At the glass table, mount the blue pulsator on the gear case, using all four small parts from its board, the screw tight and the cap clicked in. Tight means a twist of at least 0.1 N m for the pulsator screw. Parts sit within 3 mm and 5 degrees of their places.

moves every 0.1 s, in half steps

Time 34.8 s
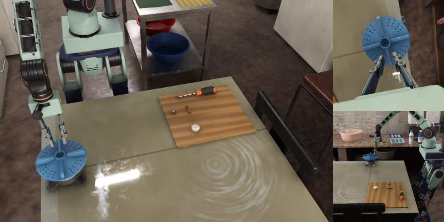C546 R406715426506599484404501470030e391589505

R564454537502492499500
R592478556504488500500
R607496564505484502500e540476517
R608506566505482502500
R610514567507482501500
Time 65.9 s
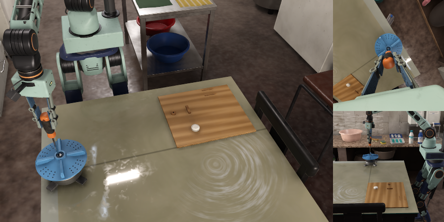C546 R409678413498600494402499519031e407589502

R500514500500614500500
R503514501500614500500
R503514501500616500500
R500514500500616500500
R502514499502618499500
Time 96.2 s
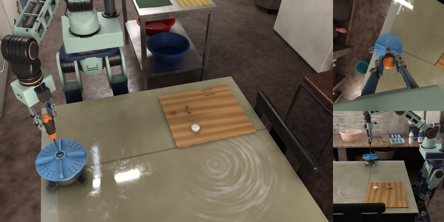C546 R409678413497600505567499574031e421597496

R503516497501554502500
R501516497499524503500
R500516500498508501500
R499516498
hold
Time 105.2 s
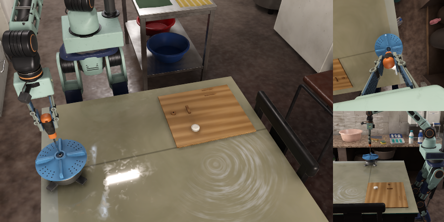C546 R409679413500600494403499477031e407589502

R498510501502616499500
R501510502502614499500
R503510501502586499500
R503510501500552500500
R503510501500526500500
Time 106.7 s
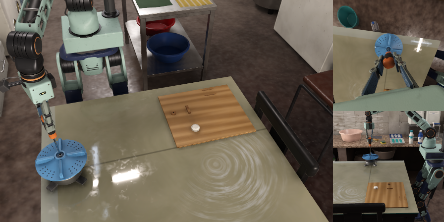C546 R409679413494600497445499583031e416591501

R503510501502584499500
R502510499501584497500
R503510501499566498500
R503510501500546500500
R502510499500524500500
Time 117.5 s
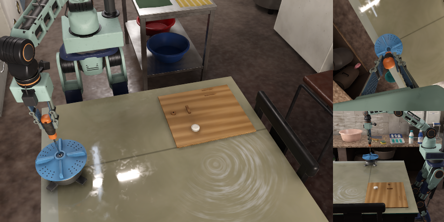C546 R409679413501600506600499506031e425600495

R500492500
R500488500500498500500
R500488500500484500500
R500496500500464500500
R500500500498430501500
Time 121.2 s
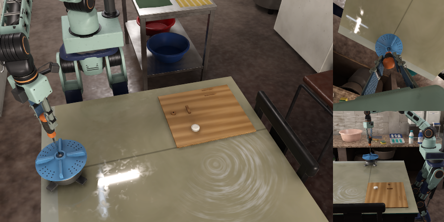C546 R410677413503600505586500449031e395598496

R502510499
R501520497
R499516498500508500500
R500508500500524500500
R500508500500558500500
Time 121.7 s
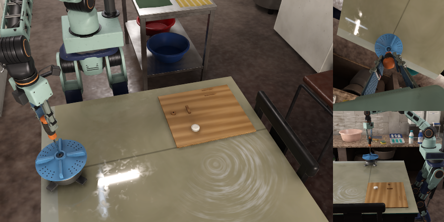C546 R410679413504600505583499445031e395598496

R501508497500588500500e501490508
R501508497502602499500
R500508496502604499500
R501508497500606500500
R503508497500602500500
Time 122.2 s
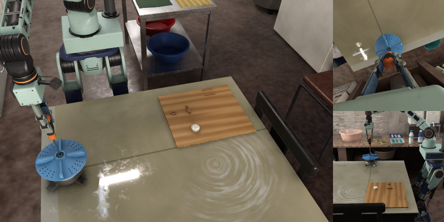C546 R410679413506600500504499400031e398594499

R501506497500578500500
R501506497500552500500
R501506497500526500500
hold
hold
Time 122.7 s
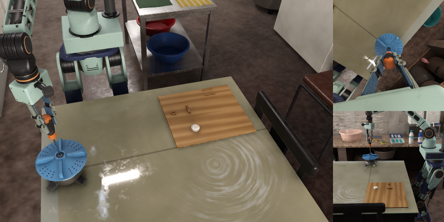C546 R410679412505600497463499407031e401592500

hold
R499508498499526498500
R499508498499552498500
R501508497500570500500
R501510497500582500500
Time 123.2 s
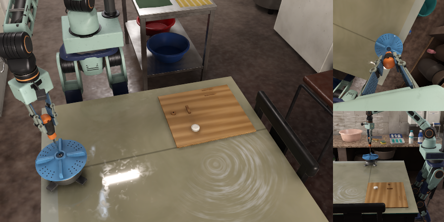C546 R409679412504600496435499424031e403591501

R501510497500586500500
R501510497500584500500
R501510497500566500500
R501510497499546498500
R499510498499524498500
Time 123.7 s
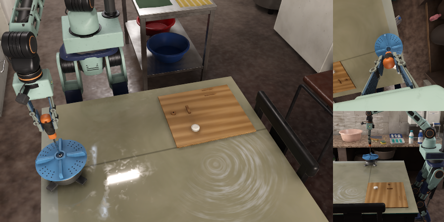C546 R409679412500600495402499478031e408590501

hold
hold
R502510499
R502510499497506499500
R502510499500520500500
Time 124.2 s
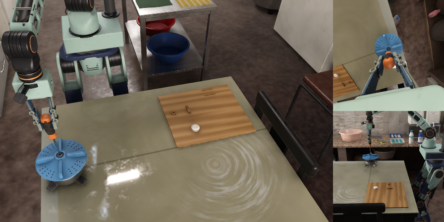C546 R409679413500600494401499484031e408590502

R501510497500536500500
R501510497500548500500
R500510500499552498500
R499510498499548498500
R502510499500538500500
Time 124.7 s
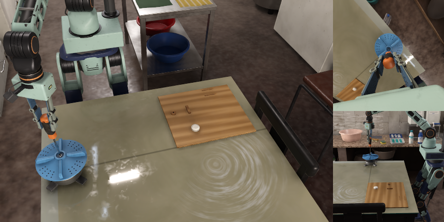C546 R409679412498600495403499525031e411590501

R501510497500524500500
hold
hold
hold
R502510499
hold
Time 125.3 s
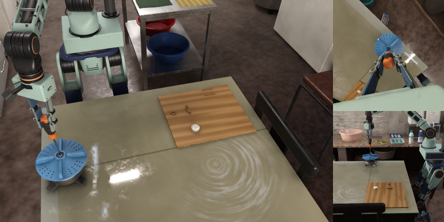C546 R409679412497600495405499531031e412590501

R502510499497506499500
R502510499499526498500
R501508497500552500500
R502510499500582500500
R500510500500598500500
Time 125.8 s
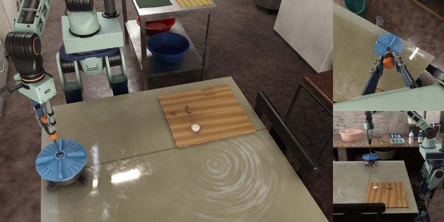C546 R409679413496600496422499562031e415591501

R500510500500582500500
R502510499500554500500
R500510500498528501500
hold
R499510498499506498500
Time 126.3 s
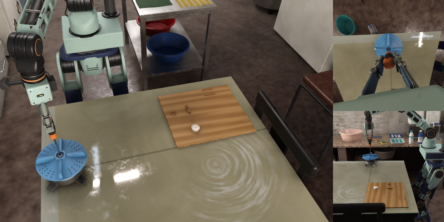C546 R409679413494600498453499588031e418592500

hold
hold
hold
R501494497
R504478500500502500500
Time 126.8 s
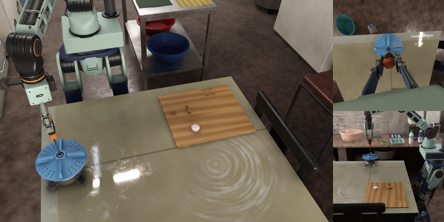C546 R409679413494600499454499589031e418592500

R516452511500494500500
R534426527500482500500
R563452553503464503500
R587484569508452503500
R600502578511444504500
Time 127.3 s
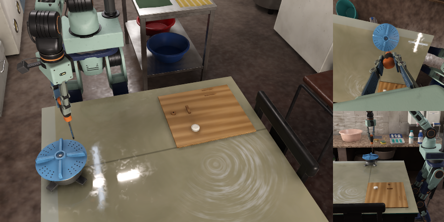C546 R424668425493600499431496572031e422583510

R603510579511436504500
R603516579511432504500
R603520579511428504500
R602522578511426504500
R601522576512428503500
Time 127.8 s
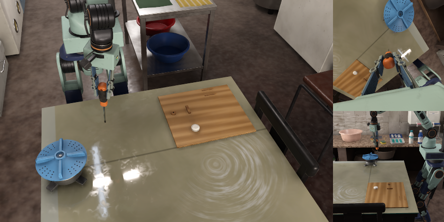C546 R452673446488599502402488513031e430576521

R599524577513428505500
R600524578513426505500
R599524581511426504500
R599524581511426504500
R597524582513428505500
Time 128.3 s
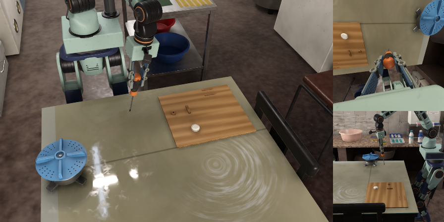C546 R479680467481598502418485445031e438576526

R596524585513428505500
R592524586513432505500
R591524589511434506500
R591524589511436506500
R589524588511440506500
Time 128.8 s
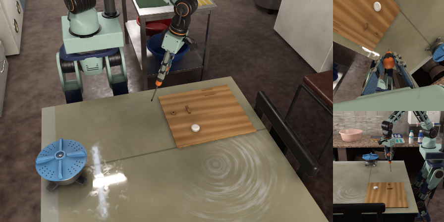C546 R504686491474597498467490406031e451580529

R587524589511444506500
R588526590511446504500
R586530591509450505500
R580538587509454505500
R568548575506462504500
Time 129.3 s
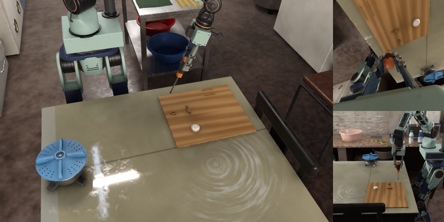C546 R527695515470595493515498401031e468591532

R552554558505472502500
R530548533504484500500
R512536512502494499500
R503518501
hold
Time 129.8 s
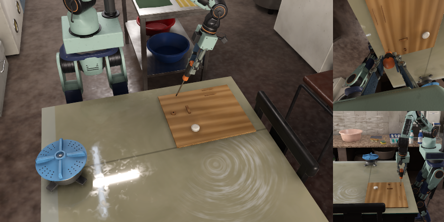C546 R533705521470595492526500403031e476599534

hold
hold
hold
R498506501
R500514500
R517518504502500495500e504512489
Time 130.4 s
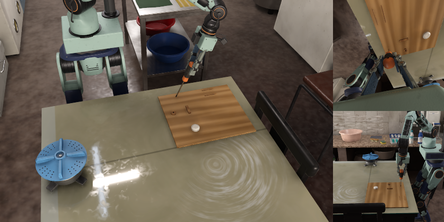C546 R533707521470595492526500403031e476599534

R537522510503500488500
R550534515505500482500
R559550516505500476500
R551560512506500478500
R546562510506500480500
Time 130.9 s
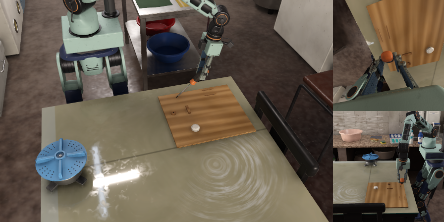C546 R546717525483599496526500403032e480605533

R542562512505500482500
R538566512504500483500
R530568509504500483500
R522566506504500485500
R515558504503500488500
